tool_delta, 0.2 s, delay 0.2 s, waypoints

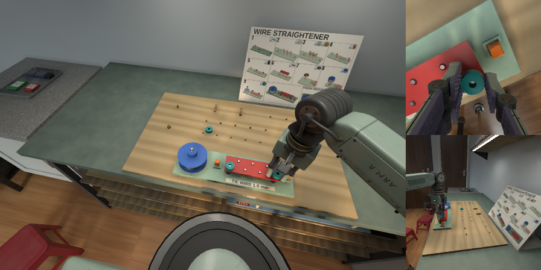R 221 475 247, 0 100 0, 77 0 -64, 26. Base. Camera 1315, 0 77 63, 100 0 0

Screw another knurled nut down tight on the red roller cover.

R499499499500500612498 B500500500
